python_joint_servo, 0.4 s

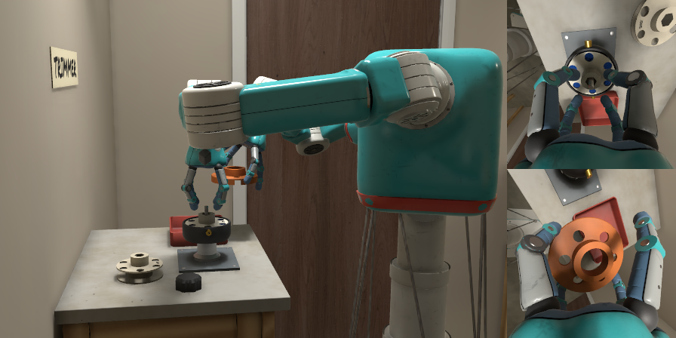R joints 56 26 -45 115 -127 95 -58, 430 -24 148, 31 34 -89, 74 -68 0, 103, tips 0 -60 123, 75 0 122, 0 56 123, -75 0 122. L joints 71 48 -64 108 -96 94 137, 429 168 125, 0 0 -100, 43 90 0, 47, tips 0 32 123, 30 0 123, 0 -29 123, -30 0 123. Torso joints 511. Base. Camera 19 1260 388, 27 -95 -16, -96 -27 0
right.servo_j([0.979, 0.445, -0.788, 2.002, -2.222, 1.667, -1.020])
right.gripper.move(0.103)
right.move_thumb(0.000, -0.060, 0.123)
right.move_index(0.075, 0.000, 0.122)
right.move_middle(0.000, 0.056, 0.123)
right.move_ring(-0.075, 0.000, 0.122)
left.servo_j([1.240, 0.838, -1.110, 1.877, -1.683, 1.633, 2.388])
left.gripper.move(0.047)
left.move_thumb(0.000, 0.032, 0.123)
left.move_index(0.030, 0.000, 0.123)
left.move_middle(0.000, -0.029, 0.123)
left.move_ring(-0.030, 0.000, 0.123)
torso.move(0.511)
base.move(0.000, 0.000, 0.000)

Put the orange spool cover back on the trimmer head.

right.servo_j([1.096, 0.249, -0.861, 1.822, -2.283, 1.658, -0.954])
right.gripper.move(0.088)
right.move_thumb(0.000, -0.040, 0.124)
right.move_middle(0.000, 0.025, 0.121)
left.servo_j([1.173, 1.079, -1.031, 2.109, -1.752, 1.567, 2.484])
left.gripper.move(0.074)
left.move_thumb(0.000, 0.044, 0.123)
left.move_index(0.044, 0.000, 0.123)
left.move_middle(0.000, -0.043, 0.123)
left.move_ring(-0.044, 0.000, 0.122)
